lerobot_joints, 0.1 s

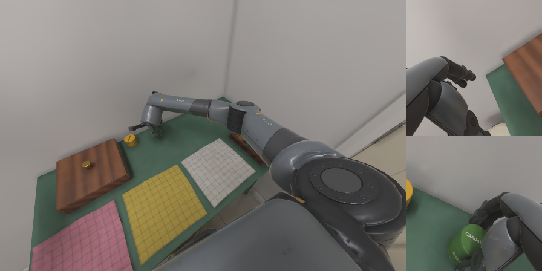R joints 66 30 -64 66 -142 63 -119, 688 -22 836, 4 -1 -100, 99 -9 4, 63, tips 17 7 124, 27 86 125, 6 86 125, -13 40 66. L joints -11 57 36 138 58 -99 34, 420 438 1059, 0 -1 -100, -96 -26 0, 96, tips 17 13 122, 29 -106 123, 6 -107 125, -18 -107 121. Torso joints 625. Base. Head -26 49. Camera 121 -34 1377, 59 -29 -75, -44 -90 0
{"right_j1.pos": 66.5, "right_j2.pos": 30.2, "right_j3.pos": -63.6, "right_j4.pos": 66.4, "right_j5.pos": -141.5, "right_j6.pos": 63.3, "right_j7.pos": -119.0, "right_grip.pos": 66, "right_thumb_x.pos": 16.9, "right_thumb_y.pos": 6.7, "right_thumb_z.pos": 123.7, "right_index_x.pos": 27.2, "right_index_y.pos": 86.3, "right_index_z.pos": 124.9, "right_middle_x.pos": 5.6, "right_middle_y.pos": 86.3, "right_middle_z.pos": 124.7, "right_ring_x.pos": -13.1, "right_ring_y.pos": 40.0, "right_ring_z.pos": 66.3, "left_j1.pos": -10.7, "left_j2.pos": 57.2, "left_j3.pos": 35.6, "left_j4.pos": 138.0, "left_j5.pos": 57.7, "left_j6.pos": -98.9, "left_j7.pos": 33.8, "left_grip.pos": 100, "left_thumb_x.pos": 16.8, "left_thumb_y.pos": 12.6, "left_thumb_z.pos": 122.0, "left_index_x.pos": 29.1, "left_index_y.pos": -106.0, "left_index_z.pos": 123.5, "left_middle_x.pos": 5.6, "left_middle_y.pos": -106.9, "left_middle_z.pos": 124.6, "left_ring_x.pos": -18.0, "left_ring_y.pos": -107.0, "left_ring_z.pos": 121.0, "t1.pos": 624.6, "forward.pos": 0.0, "left.pos": 0.0, "turn_left.pos": 0.0, "pan.pos": -25.8, "tilt.pos": 48.7}

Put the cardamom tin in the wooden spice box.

{"right_j1.pos": 66.5, "right_j2.pos": 30.2, "right_j3.pos": -63.6, "right_j4.pos": 66.4, "right_j5.pos": -141.5, "right_j6.pos": 63.4, "right_j7.pos": -119.0, "right_grip.pos": 54, "right_thumb_x.pos": 16.9, "right_thumb_y.pos": 14.7, "right_thumb_z.pos": 123.7, "right_index_x.pos": 26.1, "right_index_y.pos": 78.3, "right_index_z.pos": 124.9, "right_middle_x.pos": 5.6, "right_middle_y.pos": 78.3, "right_middle_z.pos": 124.7, "right_ring_x.pos": -13.3, "right_ring_y.pos": 39.9, "right_ring_z.pos": 65.8, "left_j1.pos": -10.7, "left_j2.pos": 57.2, "left_j3.pos": 35.6, "left_j4.pos": 138.0, "left_j5.pos": 57.7, "left_j6.pos": -99.0, "left_j7.pos": 33.8, "left_grip.pos": 100, "left_thumb_x.pos": 16.8, "left_thumb_y.pos": 12.6, "left_thumb_z.pos": 122.0, "left_index_x.pos": 29.1, "left_index_y.pos": -105.9, "left_index_z.pos": 123.5, "left_middle_x.pos": 5.6, "left_middle_y.pos": -106.9, "left_middle_z.pos": 124.6, "left_ring_x.pos": -18.0, "left_ring_y.pos": -107.0, "left_ring_z.pos": 121.0, "t1.pos": 624.6, "forward.pos": 0.0, "left.pos": 0.0, "turn_left.pos": 0.0, "pan.pos": -25.8, "tilt.pos": 48.7}
